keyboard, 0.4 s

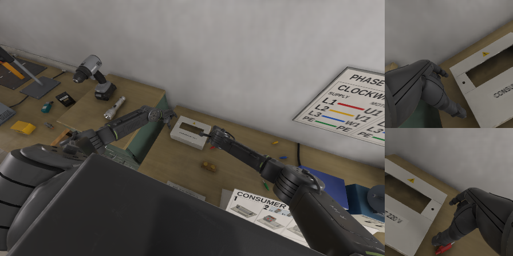R 103 701 386, -24 97 10, 39 0 92, 51, tips 13 -4 104, 13 83 106, 5 37 63, -9 34 56, -18 33 50. L -116 701 482, 24 96 -10, -39 0 -92, 51, tips 13 4 105, 13 -83 106, 5 -37 62, -8 -34 56, -18 -33 50. Base. Head 22 58. Camera 1553, 0 85 53, 100 0 0

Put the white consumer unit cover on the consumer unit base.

R> a8 f20 w3 x1 L> d8 f19 s3 x1
